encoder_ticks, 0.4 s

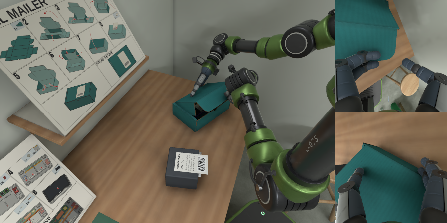R joints -3 42 30 62 -97 45, 649 -23 96, 7 51 -86, 55 -74 -40, 125, tips 0 -72 146, 12 71 147, -12 68 147. L joints -32 -2 102 45 -52 100, 492 -115 145, 44 -32 -84, -6 -94 33, 44, tips 0 30 130, 12 -29 130, -12 -32 132. Torso joints 667. Camera 62 541 740, 59 -41 -70, -58 -82 -1
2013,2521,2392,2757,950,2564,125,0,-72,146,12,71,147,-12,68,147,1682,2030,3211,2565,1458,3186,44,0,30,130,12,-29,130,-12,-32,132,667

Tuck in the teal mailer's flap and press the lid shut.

2012,2511,2405,2762,953,2579,109,0,-72,146,12,71,147,-12,60,150,1654,1993,3197,2582,1573,3041,43,0,31,130,12,-30,133,-12,-30,130,667
